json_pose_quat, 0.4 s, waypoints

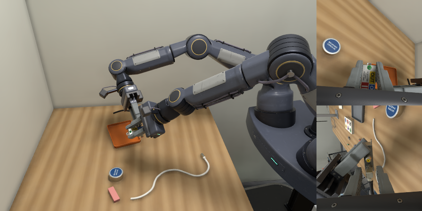R 632 -120 153, -19 83 -53, 11 -51 -85, 26. L 666 -79 144, 70 -33 -64, 8 -85 52, 24. Camera 729 657 723, -18 -82 -54, -98 22 -1
{"right": {"position": [0.632, -0.120, 0.153], "rotation": [0.483, -0.869, -0.094, 0.056], "gripper": 0.026}, "left": {"position": [0.666, -0.079, 0.144], "rotation": [0.237, 0.894, 0.141, 0.353], "gripper": 0.024}}

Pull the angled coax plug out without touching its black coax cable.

{"right": {"position": [0.632, -0.119, 0.153], "rotation": [0.483, -0.869, -0.094, 0.054], "gripper": 0.000}, "left": {"position": [0.666, -0.080, 0.145], "rotation": [0.234, 0.895, 0.143, 0.352], "gripper": 0.001}}
